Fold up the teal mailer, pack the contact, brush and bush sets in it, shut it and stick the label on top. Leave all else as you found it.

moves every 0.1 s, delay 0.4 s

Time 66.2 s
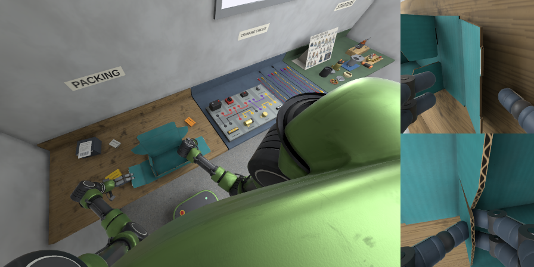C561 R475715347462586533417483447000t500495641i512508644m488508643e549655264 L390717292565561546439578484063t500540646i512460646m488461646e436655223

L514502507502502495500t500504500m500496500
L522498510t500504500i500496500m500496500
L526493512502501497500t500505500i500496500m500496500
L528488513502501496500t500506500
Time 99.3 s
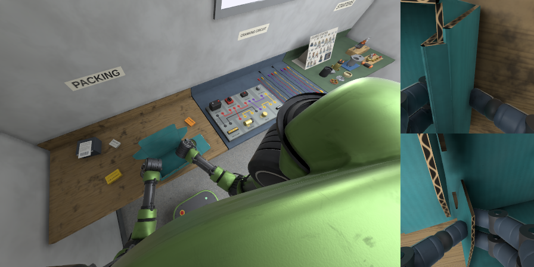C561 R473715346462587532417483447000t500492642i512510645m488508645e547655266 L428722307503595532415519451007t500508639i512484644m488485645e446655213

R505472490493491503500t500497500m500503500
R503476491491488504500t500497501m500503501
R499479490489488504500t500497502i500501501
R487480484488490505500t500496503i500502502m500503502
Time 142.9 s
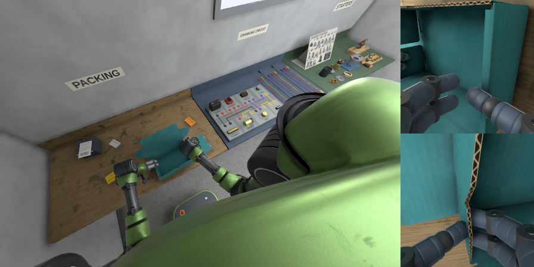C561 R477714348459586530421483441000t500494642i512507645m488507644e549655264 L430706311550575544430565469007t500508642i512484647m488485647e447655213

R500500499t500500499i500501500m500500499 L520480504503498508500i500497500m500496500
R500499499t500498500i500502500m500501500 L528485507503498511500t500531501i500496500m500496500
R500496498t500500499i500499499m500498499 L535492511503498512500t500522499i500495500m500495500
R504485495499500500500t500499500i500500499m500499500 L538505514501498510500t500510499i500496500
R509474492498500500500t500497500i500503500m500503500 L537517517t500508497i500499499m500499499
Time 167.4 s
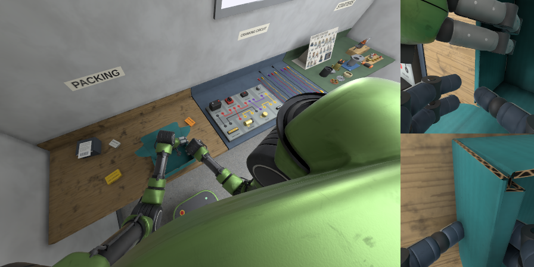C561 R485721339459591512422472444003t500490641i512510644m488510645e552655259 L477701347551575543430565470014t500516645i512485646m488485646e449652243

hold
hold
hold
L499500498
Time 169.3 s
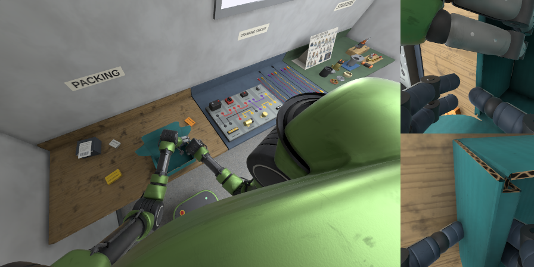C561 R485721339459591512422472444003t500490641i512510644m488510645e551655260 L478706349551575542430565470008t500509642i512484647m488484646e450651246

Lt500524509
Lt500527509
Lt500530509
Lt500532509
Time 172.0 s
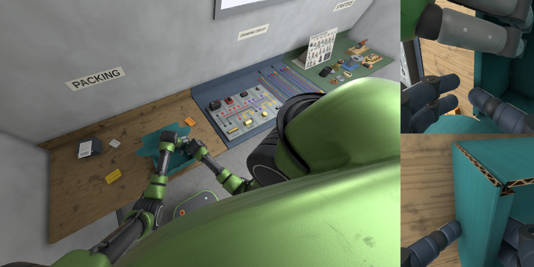C561 R484721340459590513422473444007t500487644i512511646m488510646e551655261 L478706350552574543430566471009t500509642i512484647m488484646e449651247

R499502501499501499500t500518491i500486494m500482491 L491481488500501501500
R498502500499501497500t500511495i500491496m500487494 L477476475503501503500t500537504i500498500m500498500
R497502499499501495500t500503499i500497499m500495498 L467475465504500505500t500504500
R497503499499501495500t500498501i500501500m500501500 L462477458504499508500t500497498i500499499m500499499
R497503498499501494500t500497501i500502500m500502500 L460483455502498510500t500497498i500508497m500508497
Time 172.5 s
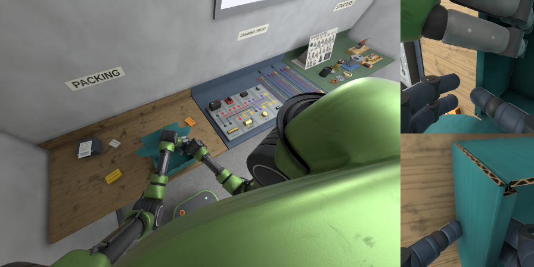C561 R484721340459590513422472444005t500488643i512510646m488510646e551655260 L478705350552574543430565470014t500515644i512484647m488484646e449651247

R497500499498501495500t500499500i500501500m500501500 L459487455502498511500t500510497i500496500m500496500
R501481498499501498500t500498500i500502500m500501500 L458489455501498511500t500501498
R507460496499500502500t500496500i500504500m500503500 L459491456501498511500t500492499i500489502m500490502
R507444493498498509500t500488501i500511501m500513501 L462494464500498509500t500490499i500493501m500493501
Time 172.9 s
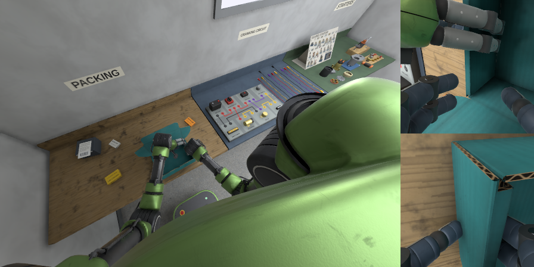C561 R484721339463592512420475445006t500488643i512511646m488510646e550655261 L469697340548576544427563472042t500542649i512483646m488483646e447654235

R506441494497495514500t500493501i500506501m500508501 L466499473498497507500t500489499i500493500m500493500
R510455508497494510500t500489501i500512501m500513501 L469502481496497505500t500496499i500498499m500498499
R517474526499495503500t500497501i500505500m500505500 L469504485495497505500t500495499i500502499m500502499
R523488539500496496500t500492501i500511500m500509500 L469505487495497504500i500501500m500501500
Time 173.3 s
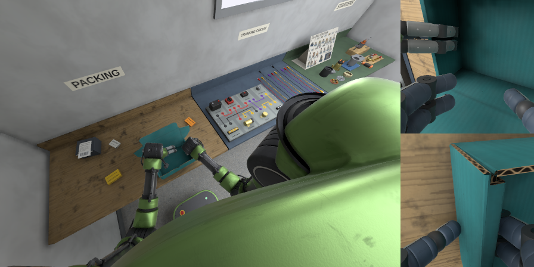C561 R485717338466593511419477446011t500485644i512513646m488513646e550655261 L455694326538580547421554472047t500544646i512480646m488480646e446655220

R525495545501496493500t500497500i500504500m500503500 L468506487495496504500t500499500i500495500m500494500
R527496545502496492500t500492500i500509500m500509500 L468505486495496504500t500502501i500490501m500490501
R527496545502496491500t500497500i500503500m500503500 L469505485495497504500t500502501
R528495544502496491500t500491500i500509500m500509500 L470504485495497505500t500505500i500491500m500491500
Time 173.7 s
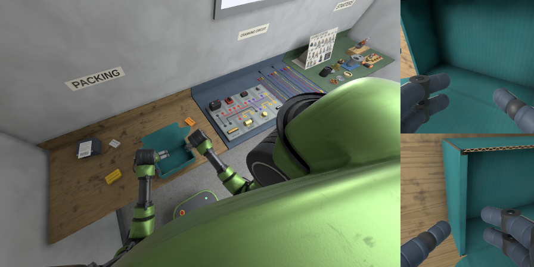C561 R487701341456589506425467443034t500474645i512524647m488525647e551655259 L444694319530584546418547468042t500534645i512475646m488475646e446656215

R527495545502496491500t500497500i500503500m500503500 L470504485495497505500t500503500i500495500m500495500
R527496545502497491500t500491500i500509500m500509500 L469504486495497504500t500506500i500493500m500493500
R525497546502497492500t500497500i500503500m500503500 L469504486495497504500t500503500i500496500m500496500
R520498544502497492500t500491500i500509500m500509500 L469504486495497504500t500507500i500493500m500493500
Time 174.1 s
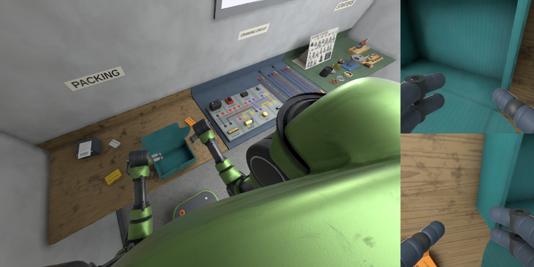C561 R496700354463593505425473439047t500468646i512531647m488531647e545655266 L433695314525587542418542462049t500535645i512469647m488469647e446655213

R513499542503496492500t500497500i500504500m500504500 L469504485495496505500t500503500i500496500m500496500
R497503538503496491500t500492500i500509500m500509500 L469504485495496505500t500507500i500493500m500493500
R481507535502496491500t500497500i500504500m500504500 L469504485495496504500t500503500i500496500m500496500
R468511533502496491500t500492500i500508500m500508500 L469504485495497504500t500508500i500492500m500492500
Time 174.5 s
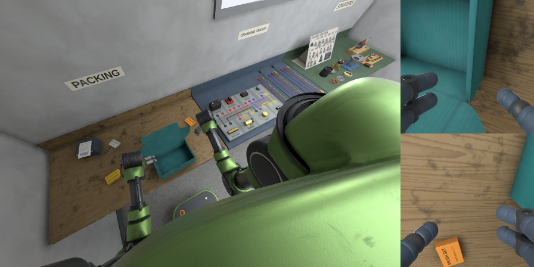C561 R505699369471596505426481436060t500461646i512538647m488538647e540655276 L423697310520591538417536457061t500539645i512462647m488462647e446655214

R462513532502496492500t500496500i500504500m500504500 L468505486495497504500t500504500i500496500m500496500
R459513532502496492500t500492500i500508500m500508500 L468505486495497504500t500508500i500492500m500492500
R461512529502497492500t500494500 L469504486495497504500t500504500i500496500m500497500
R472508521 L469504485495497505500t500507500i500493500m500493500
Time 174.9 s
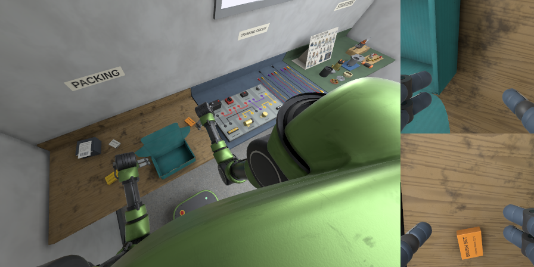C561 R507700383480598506428489432074t500454646i512545647m488545647e536653287 L412698305514593533417529452073t500545645i512456647m488456647e446655214

R485504510501499497500 L469504485495497505500t500504500i500496500m500496500
L469504485495497505500t500507500i500493500m500492500
L470503485495497504500t500504500i500496500m500496500
L470504485495496504500t500507500i500493500m500493500
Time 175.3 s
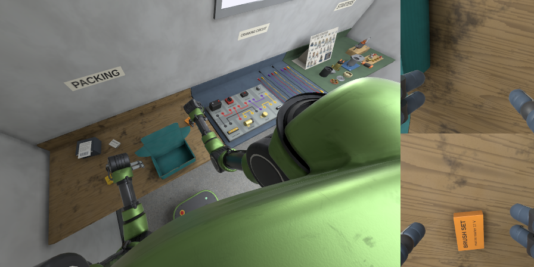C561 R495704394490599506430497429088t500447646i512552647m488552647e527648300 L402700301509596528418523448086t500552645i512449647m488449647e446655216

L469504486496497504500t500504500i500496500m500496500
L469504486496497504500t500507500i500493500m500493500
L469504486495497504500t500504500
L469504486495497505500t500507500i500493500m500493500
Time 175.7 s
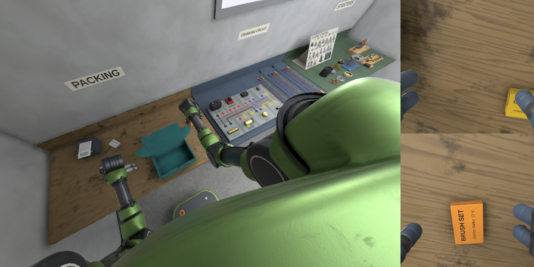C561 R491705397492599507431500428091t500445646i512553647m488553647e524646304 L392702296503597523419516444099t500558646i512443647m488443647e445655218

L469504486495496505500t500504500
L469504486495496505500t500507500i500493500m500493500
L471504486495497504500
L479503490
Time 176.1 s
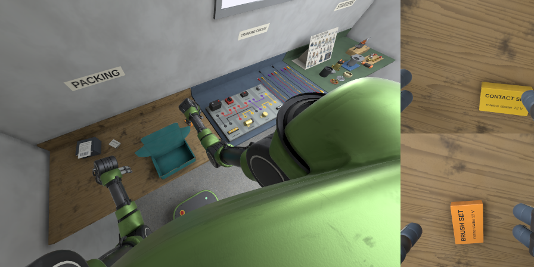C561 R491705397492599507431500428091t500445646i512553647m488553647e524646304 L381703292499598518420510441112t500565646i512436647m488436647e444655220

L489501494498499502500
hold
hold
L501499499
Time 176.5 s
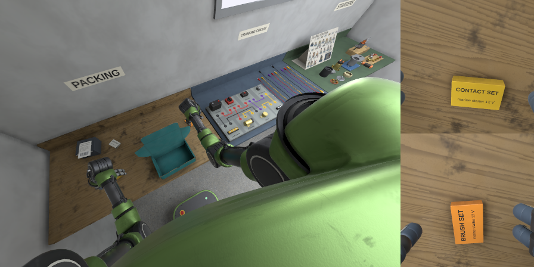C561 R491705397492599507431500428091t500445646i512553647m488553647e524646304 L371705288493599512422503437126t500572646i512428647m488428647e441655223

hold
hold
hold
R501499500 L501499500
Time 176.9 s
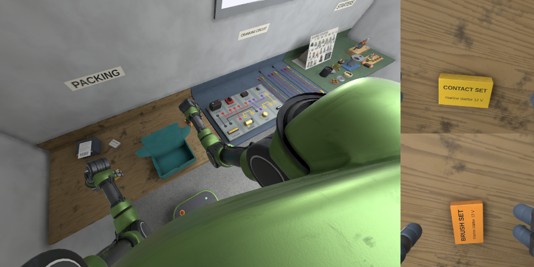C561 R491705397492599507431500428091t500445646i512553647m488553647e524646304 L368705286492599511423500436126t500573646i512427647m488427647e440655224

R502499500
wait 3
R495506504502500502500t500502500i500498500m500498500 L494507507t500497500i500503500m500503500
R488512510503501503500t500503500 L487514514t500497501i500502501m500502501
R483518514504501504500t500502500 L481520521500500499500t500497500i500502500m500502500
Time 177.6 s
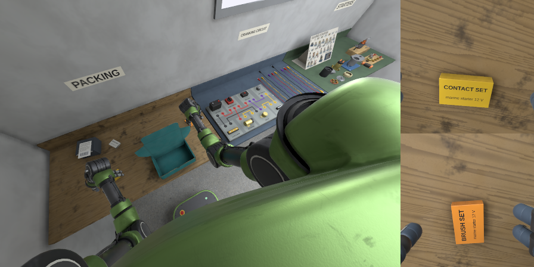C561 R491705397492599507431500428091t500445646i512553647m488553647e524646304 L368705286491599510423500436126t500573646i512427647m488427647e440655224

R481519517504501504500t500504500i500496500m500496500 L479521523t500499500
R483521516505501504500t500504500m500496500 L481522521499499499500t500495502i500503501m500503501
R485521514505501504500i500496500m500496500 L485523517t500496499i500503499m500503499
R489523509t500504500i500496500m500496500 L491524511t500497499m500503499
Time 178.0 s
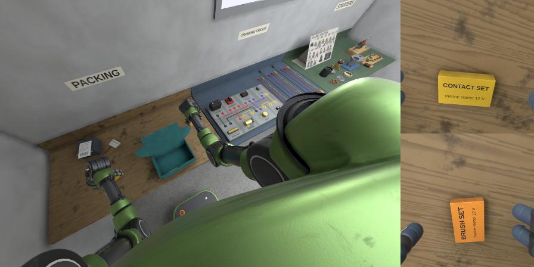C561 R489708399490599509430500428088t500447646i512552647m488552647e524646305 L365708289491599511423500436125t500571646i512429647m488429647e438655226

R493524505t500504500i500496500m500496500 L496524505t500498499i500506499m500506499
R497526501t500504500i500496500m500496500 L499525502t500496499i500503499m500504499
R499526500500500501500t500504500i500496500m500495500 L500524500t500495500i500504500m500505500
R501519499t500504500i500496500m500495500 L500517500t500499500i500501500m500501500
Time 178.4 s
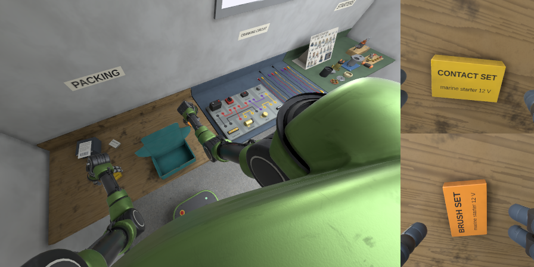C561 R484715404487598514429500429081t500451646i512548647m488548647e521643309 L360715296493599509423500436117t500566647i512433648m488433647e432653234

Rt500501500i500499500m500499500 Lt500495501i500505501m500505501
R501503499t500505500i500496500m500497500 Lt500498500i500501500m500502500
Ri500495500m500495500 L501500499t500493501i500504501m500505501
Rt500505500 Lt500500499i500500499m500499500
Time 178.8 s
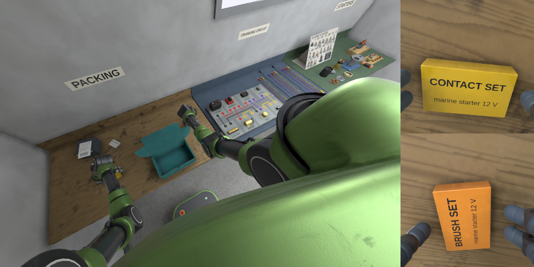C561 R482723405486598515429500429072t500455646i512544647m488544647e518640313 L359724297493599509423500436108t500562645i512437647m488438647e430652237

Ri500495500m500497500 Lt500497500i500503500m500503500
Lt500493501i500507501m500506501
Rt500503499i500497500m500498499 Lt500488501i500510501m500510500
Rt500506499i500494500m500495499 Lt500489500i500510501m500509500
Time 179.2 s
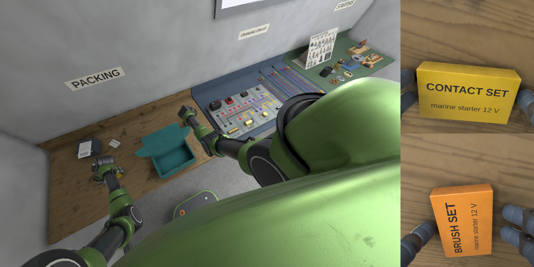C561 R482725406485598514429499429065t500460646i512543647m488540647e518639315 L359725297492599509423500436101t500558646i512440647m488442647e430652237

Rt500510498i500491499m500492499 Lt500505499i500501500m500497499
Rt500501500i500495500m500498500 Lt500505499i500502499m500497499
Ri500495501 Lt500499500i500501500m500501500
Rt500499501i500500501 Lt500493500i500504500m500505500
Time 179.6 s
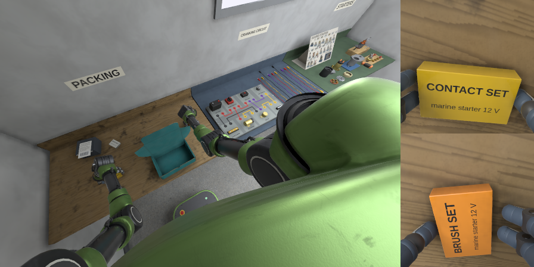C561 R482725406485598514429499429060t500463645i512542646m488537646e518639315 L359725297493599510423501436089t500551647i512444647m488447647e429652237

Rt500503500i500497500m500497500 Lt500489500i500507501m500509501
Rt500507499i500494500m500494500 Lt500503500i500501500m500501500
Rt500510498i500493499m500493499 Lt500505500i500501500
Ri500492499m500493499 Lt500499500m500501500
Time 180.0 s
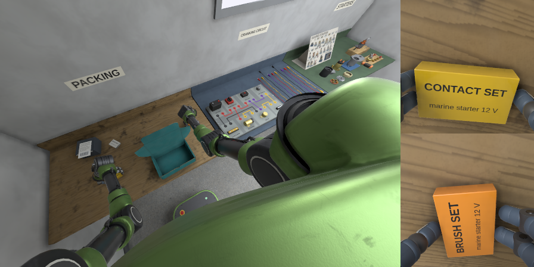C561 R482725406485598514429499429055t500465645i512539646m488534646e518639315 L359725297493599510423501436091t500553646i512445647m488445647e430652237

Rt500509498i500492499m500491498 Lt500492499i500505500m500504500
Rt500510498i500493500m500488498 Lt500487499i500508500m500508500
Ri500494500 Lt500487500i500510501m500510501
Lt500488500i500511501m500512501
